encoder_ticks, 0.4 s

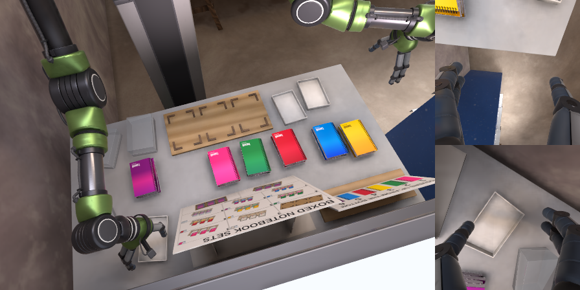R joints 3 29 56 27 -91 51, 669 -215 96, 30 -12 -95, 48 -84 26, 103, tips 0 -61 146, 12 60 147, -12 60 147. L joints 58 33 61 -36 -113 -67, 316 716 170, 0 0 -100, -100 0 0, 126, tips 0 75 145, 12 -74 147, -12 -74 147. Torso joints 760. Base. Camera 755 26 881, -40 6 -91, 27 96 -6
2082,2378,2688,2350,1009,2630,103,0,-61,146,12,60,147,-12,60,147,2712,2423,2745,1633,761,1281,126,0,75,145,12,-74,147,-12,-74,147,760,0,0,2048

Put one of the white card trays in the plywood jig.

2111,2375,2642,2490,1153,2917,104,0,-61,146,12,60,147,-12,60,147,2712,2423,2745,1633,761,1281,126,0,75,145,12,-74,147,-12,-74,147,760,0,0,2048
